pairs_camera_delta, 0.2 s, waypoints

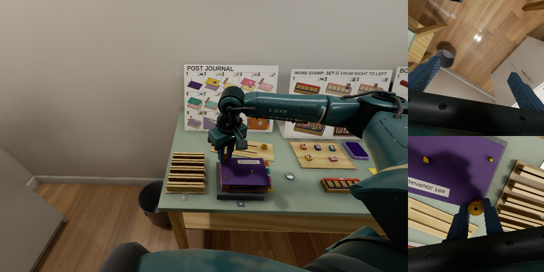R 70 66 576, 0 74 67, -87 33 -36, 23. L -414 51 132, 0 74 67, -93 25 -28, 110. Base. Head -22 42. Camera 541, 0 -74 -67

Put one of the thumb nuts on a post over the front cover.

R: position x=+0 y=+1 z=+1 rotation rx=+0.0 ry=+0.0 rz=+0.1 grip=-23 | base forward=+0 left=+0 turn_left=+0.0
